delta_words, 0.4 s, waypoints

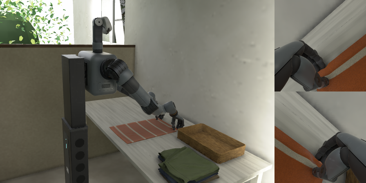R 339 731 1617, -3 100 -3, 85 4 53, 19, tips 16 26 124, 25 63 125, 6 60 125, -14 60 121. L 225 731 1813, -3 100 -2, -88 -3 -47, 24, tips 16 -23 124, 25 -62 125, 6 -64 125, -14 -60 121. Base. Camera 1548, 1 27 96, 100 -4 0

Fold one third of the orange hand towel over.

R right 1 down 4 tipaway 0 close 19t501506500i500492500m500492500r501491500 L right 1 down 4 away 1 tipaway 0 close 11t500497500i499509500m500510499r501509500 B500500500
